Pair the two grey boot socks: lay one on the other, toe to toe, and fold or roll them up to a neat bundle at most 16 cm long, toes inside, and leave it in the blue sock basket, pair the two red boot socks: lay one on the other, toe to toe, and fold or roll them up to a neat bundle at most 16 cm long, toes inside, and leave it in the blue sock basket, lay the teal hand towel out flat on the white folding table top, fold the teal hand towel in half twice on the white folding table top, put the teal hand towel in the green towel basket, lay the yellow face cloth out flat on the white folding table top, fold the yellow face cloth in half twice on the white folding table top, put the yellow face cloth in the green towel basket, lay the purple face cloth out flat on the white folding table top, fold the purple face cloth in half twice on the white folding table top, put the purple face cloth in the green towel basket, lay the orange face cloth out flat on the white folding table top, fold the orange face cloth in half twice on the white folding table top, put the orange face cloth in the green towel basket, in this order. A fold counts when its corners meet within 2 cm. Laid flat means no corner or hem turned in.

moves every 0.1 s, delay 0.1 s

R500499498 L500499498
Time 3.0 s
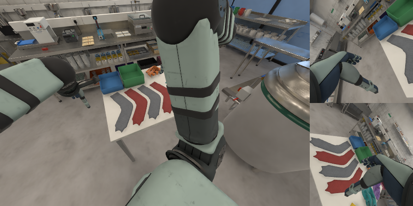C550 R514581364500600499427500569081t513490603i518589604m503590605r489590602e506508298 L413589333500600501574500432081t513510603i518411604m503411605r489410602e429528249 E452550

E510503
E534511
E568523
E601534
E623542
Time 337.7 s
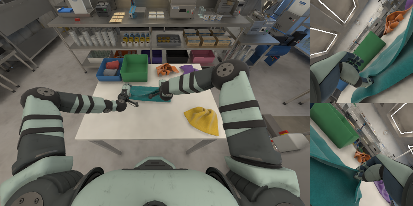C556 R507637376500593537499463593000t513530606i520542605m501543607r489538603e549552310 L450645376500582558501558418051t513492604i518429605m503429605r490429602e402572303 E500556

R501491501490500499500e504497499
R501492501491500499500
R501493501493500500500
R501494501495500500500
R501497500497500500500
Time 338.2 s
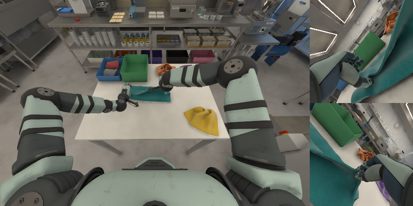C556 R507633377500598521499479598000t513530606i520542605m501542607r489538603e551549309 L450645376500582558500558418051t513492604i518429605m503429605r490429602e402572303 E500556

hold
R501499499
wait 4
L501498498
L502497496
L503495494500499501500
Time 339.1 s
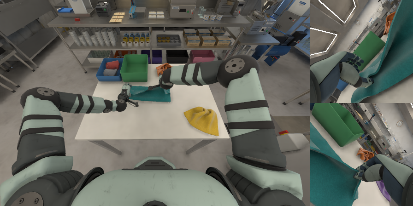C556 R507632377500598518499482598000t513530606i520542605m502542607r489538603e551549309 L450644376500582557500557418051t513492604i518429605m503429605r490429602e402572303 E500556

L504494492
L507495492
L510498493
L513499495
L515499497
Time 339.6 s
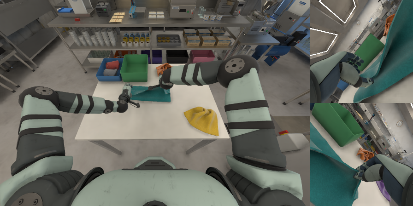C556 R507632377500598518499482598000t513530606i520542605m502542607r489538603e551549309 L453642373499582557501557418051t513492604i518429605m503429605r490429602e402571303 E500556

L516499498
L516499499
L516499501
L516500503
L515500503
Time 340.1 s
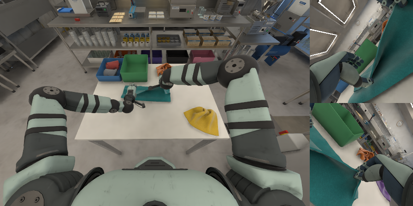C556 R507632377500598518499482598000t513530606i520542605m502542607r489538603e551549309 L461642373499582557501557418051t513492604i518429605m503429605r490429602e406574305 E500556

L513501503
L507500505
L502500508
L499500511
L497500512
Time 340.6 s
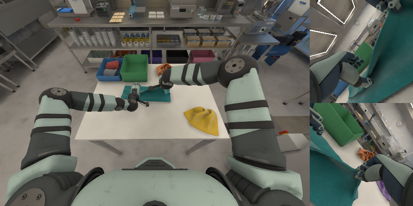C556 R507632377500598518499482598000t513530606i520542605m502542607r489538603e551549309 L465643376499582557501557418051t513492604i518429605m503429605r490429602e409577307 E500556

L493500509e497505498
L489500506e495502497
L486500503
L485499501
L485500500
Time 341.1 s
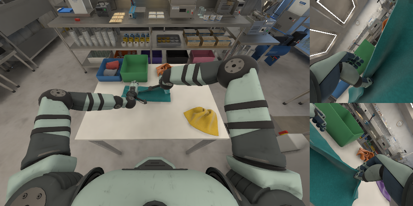C556 R507633377500598518499482598000t513530606i520542605m502542607r489538603e551549309 L461644381499582557501557418051t513492604i518429605m503429605r490429602e407578306 E500556

L486499501
L487499501
L487499501
L487499500
L487498500
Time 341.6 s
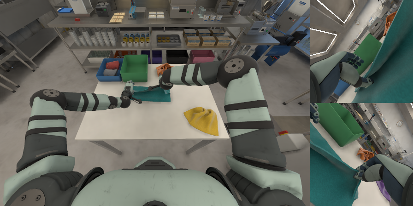C556 R507633377500598518499482598000t513530606i520542605m502542607r489538603e551549309 L454644382499582557501557418051t513492604i518429605m503429605r490429602e404576304 E500556

L488499499
L490499499
L493499499
L496499500
L498499499
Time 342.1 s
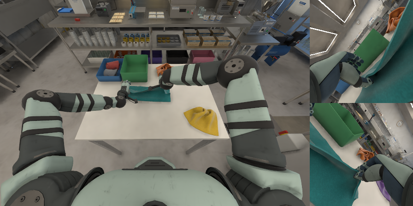C556 R507633377500598518499482598000t513530606i520542605m502542607r489538603e551549309 L448644382499582557501557418051t513492604i518429605m503429605r490429602e401574302 E500556

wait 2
L501499499
Lt500497500i500502500m500501500r500502500
Lt500494500i500505500m500505500r500505500
Li500505500
Lt500495500i500505500m500505500r500505500
